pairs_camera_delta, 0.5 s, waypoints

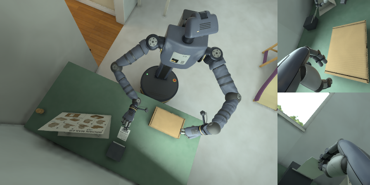R -95 269 998, -39 90 20, -15 16 -98, 0, tips 15 40 124, 23 51 125, 7 51 124, -10 43 56, -22 42 51. L 350 276 991, 3 26 96, 97 -24 3, 40, tips 15 -19 124, 24 -75 125, 6 -74 125, -10 -40 66, -21 -39 59. Base. Camera 1981, 5 -28 -96

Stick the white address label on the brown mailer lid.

R: position x=+76 y=-20 z=-1 thumb thumb_x=+0 thumb_y=+14 thumb_z=-5 index index_x=-2 index_y=-8 index_z=-3 middle middle_x=-1 middle_y=-6 middle_z=-3 ring ring_x=+0 ring_y=-1 ring_z=+0 little little_x=+0 little_y=+0 little_z=+0 | L: position x=+0 y=+0 z=+0 grip=+1 thumb thumb_x=+0 thumb_y=+0 thumb_z=+0 index index_x=+0 index_y=+0 index_z=+0 middle middle_x=+0 middle_y=+0 middle_z=+0 ring ring_x=+0 ring_y=+0 ring_z=+0 little little_x=+0 little_y=+0 little_z=+0 | base forward=+0 left=+0 turn_left=+0.0
